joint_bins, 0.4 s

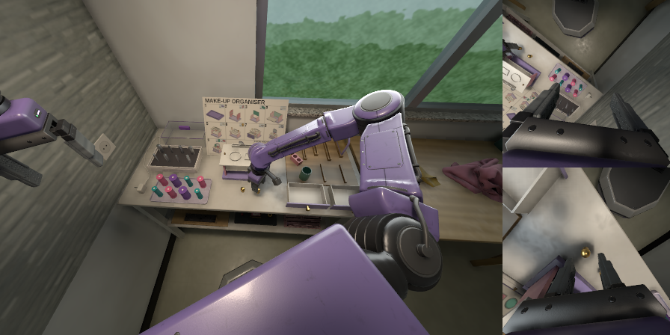R joints 106 47 43 112 -75 -63 47, 438 -222 72, 0 0 -100, -52 86 0, 44. L joints 151 45 56 102 -9 -118 86, 438 208 469, 0 0 -100, 0 100 0, 94. Torso joints 784. Base. Head -26 54. Camera 116 -32 730, 52 -25 -81, -43 -90 0

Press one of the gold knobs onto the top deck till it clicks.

128 127 127 127 128 129 128 119 128 128 128 128 128 128 128 255 128 128 128 128 128 128
